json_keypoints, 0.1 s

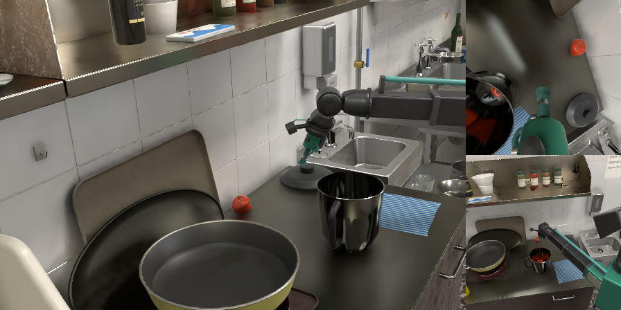R 288 823 199, 12 36 -92, 82 49 30, 40. Camera -1008 1220 762, 92 -15 -36, -18 -98 -6
{"arm": {"points": [273.2, 779.7, 309.4, 263.3, 808.4, 189.5, 312.4, 837.8, 207.5]}}

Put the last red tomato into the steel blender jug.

{"arm": {"points": [310.0, 812.3, 290.7, 303.2, 837.7, 169.8, 347.9, 872.6, 189.6]}}
